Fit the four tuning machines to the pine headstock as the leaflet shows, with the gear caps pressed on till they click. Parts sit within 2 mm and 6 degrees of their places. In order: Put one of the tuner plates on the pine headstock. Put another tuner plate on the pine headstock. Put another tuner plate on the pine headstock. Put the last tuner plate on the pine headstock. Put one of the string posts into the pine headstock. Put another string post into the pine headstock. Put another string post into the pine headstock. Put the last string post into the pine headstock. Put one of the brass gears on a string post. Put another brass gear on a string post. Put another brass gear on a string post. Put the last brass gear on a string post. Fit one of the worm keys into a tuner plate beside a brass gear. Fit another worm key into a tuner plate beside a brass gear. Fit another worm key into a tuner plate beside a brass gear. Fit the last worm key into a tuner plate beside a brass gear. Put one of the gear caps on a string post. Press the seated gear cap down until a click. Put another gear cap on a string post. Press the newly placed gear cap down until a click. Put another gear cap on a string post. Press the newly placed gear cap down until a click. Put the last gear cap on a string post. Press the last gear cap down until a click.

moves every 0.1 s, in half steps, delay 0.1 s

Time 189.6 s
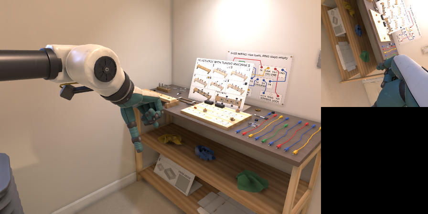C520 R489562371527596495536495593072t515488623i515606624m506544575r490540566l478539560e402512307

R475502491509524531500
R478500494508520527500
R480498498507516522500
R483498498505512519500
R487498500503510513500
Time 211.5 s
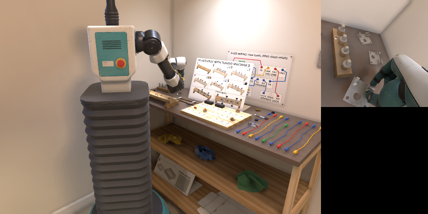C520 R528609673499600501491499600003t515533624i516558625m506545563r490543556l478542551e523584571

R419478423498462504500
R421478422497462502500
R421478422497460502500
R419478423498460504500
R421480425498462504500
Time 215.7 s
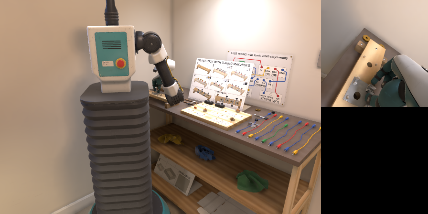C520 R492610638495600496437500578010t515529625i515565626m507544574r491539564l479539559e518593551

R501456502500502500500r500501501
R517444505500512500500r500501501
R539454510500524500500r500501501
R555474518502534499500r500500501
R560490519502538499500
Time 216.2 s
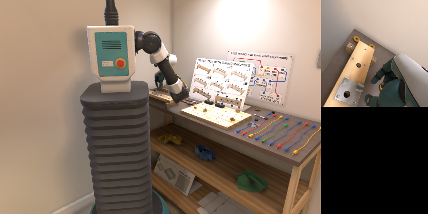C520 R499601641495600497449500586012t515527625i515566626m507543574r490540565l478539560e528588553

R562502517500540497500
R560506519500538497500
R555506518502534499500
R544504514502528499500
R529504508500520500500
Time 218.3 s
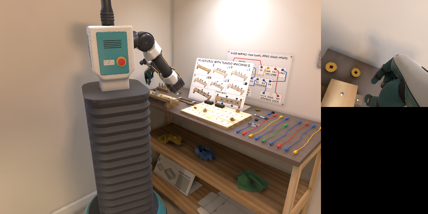C520 R475603669496600498456500590012t515527625i515566626m507543574r490540566l479539560e522583581

hold
hold
R510498510500510500500
R528498519500520500500
R544500527500530497500
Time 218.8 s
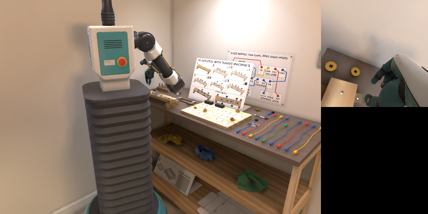C520 R477603670496600498460500592012t515527625i515566626m507543574r490540566l479539560e522582582

R550500532500536497500
R553498535502538499500
R554498536502538499500
R554500536500540497500
R553500535500540497500
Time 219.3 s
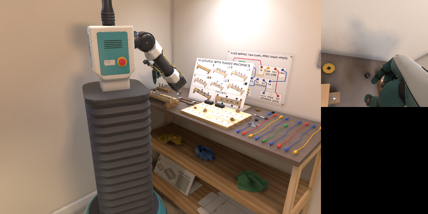C520 R491603679496600499491500600012t515527625i515566626m507543574r490540566l479539560e523581585

R550498534500538497500
R553498535500538497500
R553498535502538499500
R554500536500540497500
R553500535500540497500
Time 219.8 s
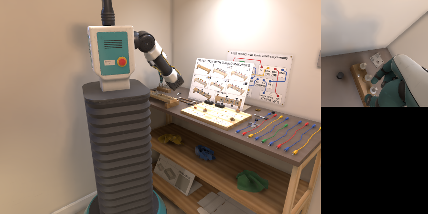C520 R505604688497600500525500597012t515527625i515566626m507543574r490540566l479539560e519580591

R553498535500540497500
R553498535499538498500
R553498535499538498500
R553498535500538497500
R553498535500538497500
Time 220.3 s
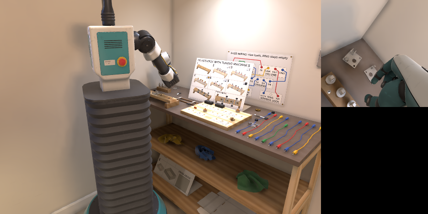C520 R519604698498600500556501583012t515527625i515566626m507543574r490540566l479539560e512578601

R553500535500538497500
R556504535500540497500
R556518535500540497500
R550532532500536497500
R532544521500524497500
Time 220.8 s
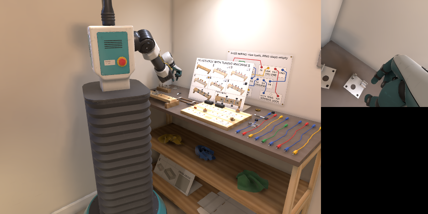C520 R533608707499600499581501559012t515527625i515566626m507543574r490540566l479539560e503570614

R516546510502512499500
R506530501
R502508496502502499500
hold
R498498497
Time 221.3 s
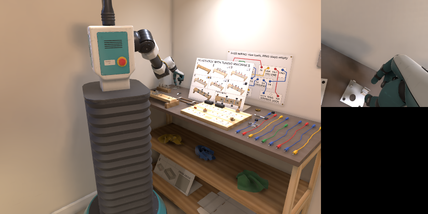C520 R537616710500600500586500552012t515527625i515566626m507543574r490540566l479539560e500569617

hold
hold
R500506497500496500500
R500520497501494502500
R500526497
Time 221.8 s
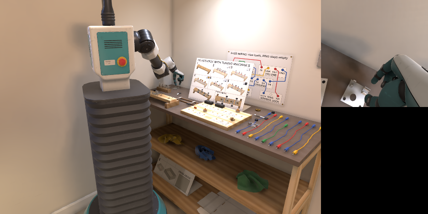C520 R537617710500600500585500553012t515527625i515566626m507543574r490540566l479539560e500569616

R500524497
R498516497
R498510497
hold
hold
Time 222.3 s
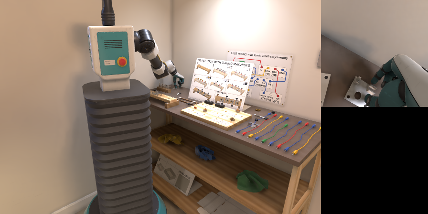C520 R537623710499600500584501554012t515527625i515566626m507543574r490540566l479539560e499569617

hold
Rt500507500i500495500
hold
R499496496t500507500i500494500
Rt500506500i500494500
Ri501494500
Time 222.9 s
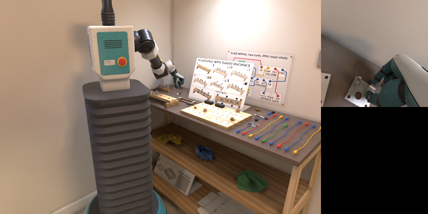C520 R537623710499600500584500554003t515534625i515561626m507543574r490540566l479539560e499569617

Rt501505498i501496498
Rt501509497i502492497m500500498r500501498l500500498
Rt501513495i502488495m500500497r500500497l501500497
Rm500500497
Rm500500497r500500497l501501497
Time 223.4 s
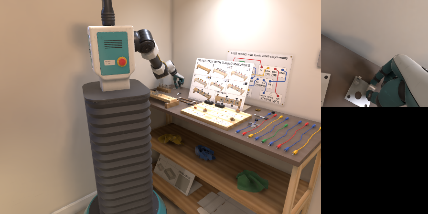C520 R537623710499600500584501554001t515535624i516559625m507544572r490540563l479539557e499569617

Rm500500497r500500497
Rm500500497l500500498
Ri502488496m500500497r500500497l500500498
hold
Rm500500497r500501497l500501498
R499494496
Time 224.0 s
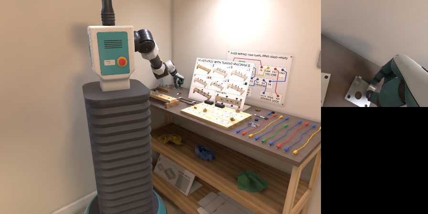C520 R537623710499600500584500554001t515535624i516559625m507544567r491540559l479540553e499569617

Rm500500497r499501498l500501498
R501492494
hold
R499494496m500501498r500502499l500501499
hold
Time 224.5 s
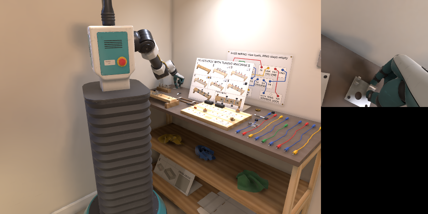C520 R537623709499600500584500554001t515535624i516559625m507544564r490542556l478541551e499569616

R498490497
R496466498500498500500
R493438495500496500500
R486416488500488500500
R475410481500478500500
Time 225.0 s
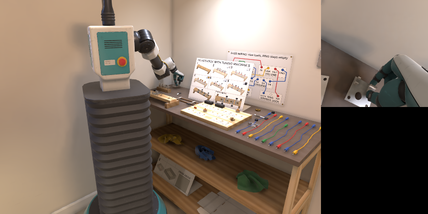C520 R536613709500600500582500557002t515535624i516559625m507545562r490543556l478542551e502570614

R466424476500470500500
R458446472500464500500
R455468472500462500500
R453480473501462502500
R453490473500462503500
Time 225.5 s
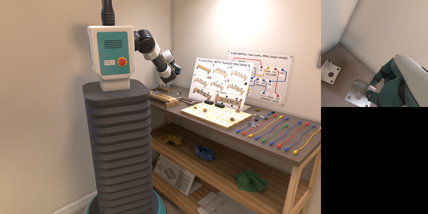C520 R526601703500600501562499579002t515535624i516559625m507545562r490543556l478542551e512575605

R455494472500462503500
R455496472498462501500
R455498472500462500500
R453496473501460502500
R453496473500460503500
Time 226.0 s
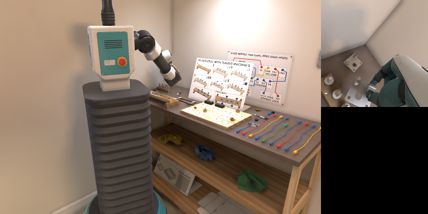C520 R515601697499600501532500595002t515535624i516559625m507545562r490543556l478542551e519576596

R455496472500462503500
R455498472501462502500
R455498472501462502500
R455496475498462501500
R455496475498464501500
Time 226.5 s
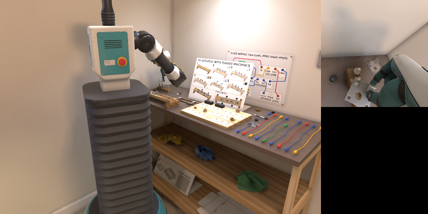C520 R504601690498600500499500600002t515535624i516559625m507545562r490543556l478542551e525575591

R456496476500464503500
R463496478501470502500t502512496
R474496483500476500500
R484498490
hold
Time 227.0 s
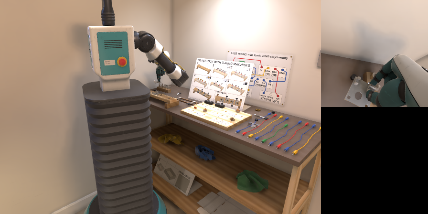C520 R496601685498600500476500597002t515535624i516559625m507545562r490543556l478542551e528575589

R497496500500500503500
R497496500
hold
B499500498
B496501490
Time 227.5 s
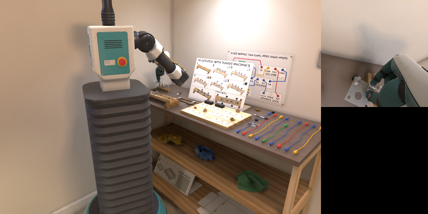C520 R496601685497600499476500597002t515535624i516559625m507545562r490543556l478542551e528574589

B492503478
B487505466
B483507455
B480509445
B477510436
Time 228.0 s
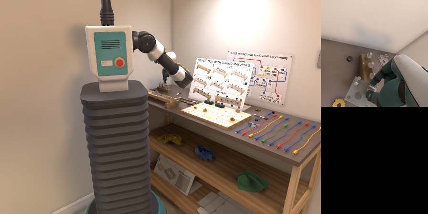C520 R514601669497600500489500599002t515535624i516559625m507545562r490543556l478542551e534574569

B474511430
B472512424
B471513419
B471514417
B471514418
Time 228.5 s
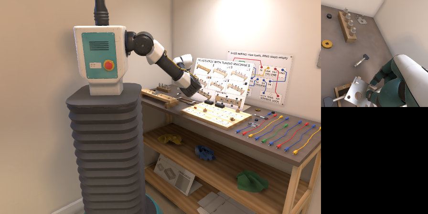C520 R546601627497600501516500599002t515535624i516559625m507545562r490543556l478542551e537574526

R497496500499500498500 B471513419
B472512423
B474511428
B477510436
B479509444
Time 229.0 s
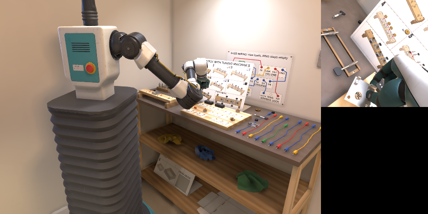C520 R564601579497600501542500591002t515535624i516559625m507545562r490543556l478542551e529574485

B482507453
B487505465
B492504476
B496502488
hold
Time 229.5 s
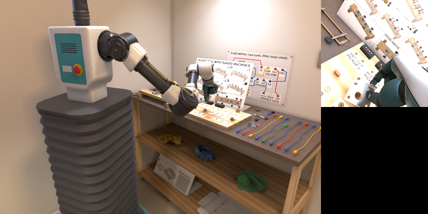C520 R567601557498600502552500585002t515535624i516559625m507545562r490543556l478542551e522574467

hold
hold
hold
hold
R481494515500490500500
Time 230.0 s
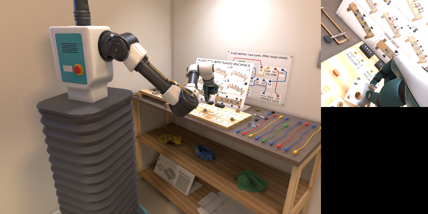C520 R568601558497600501552500585002t515535624i516559625m507545562r490543556l478542551e522574467

R466496532500480500500
R451496548500470500500
R442496556500464500500
R437494559500460500500
R437496559501460502500
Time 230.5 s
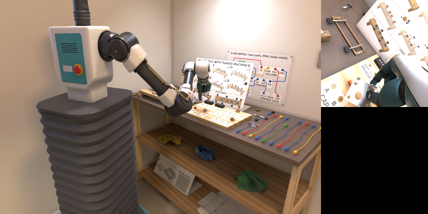C520 R556601570497600500528500596002t515535624i516559625m507545562r490543556l478542551e515581481

R439496558501460502500
R437496559501460502500
R439494558500462500500
R437494559500462500500
R437494559500460500500
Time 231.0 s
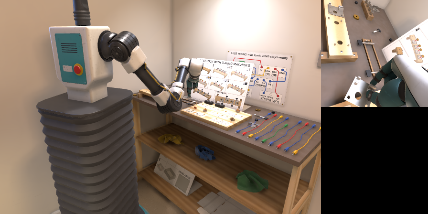C520 R541601585496600500494500600002t515535624i516559625m507545562r490543556l478542551e506585501

R437494559500460500500
R437494559501460502500
R439494558501462502500
R439494558500462500500t503512497
R439496558500462500500
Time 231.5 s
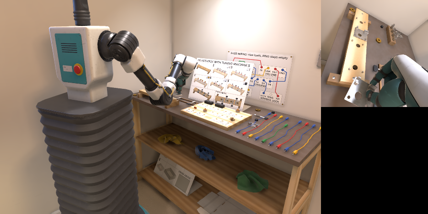C520 R526600600496600498460500592002t516535624i516559625m507545562r490543556l478542551e497581520

R436500558500460500500
R441506554500462500500
R454518541500472500500
R470528526500482500500
R485522510
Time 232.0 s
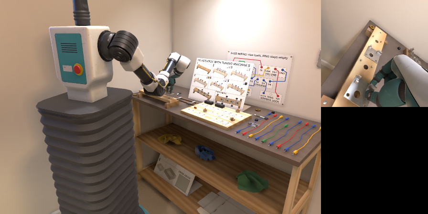C520 R513605612496600497436500577002t517535625i516559625m507545562r490543556l478542551e490574533

Rt500512496
hold
hold
hold
hold
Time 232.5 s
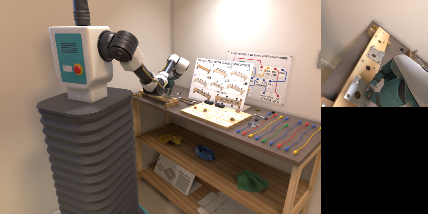C520 R513606612496600497436500577002t516535625i516559625m507545562r490543556l478542551e490574534

hold
R500498500
hold
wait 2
R497502500496496498500
R497506500493494498500
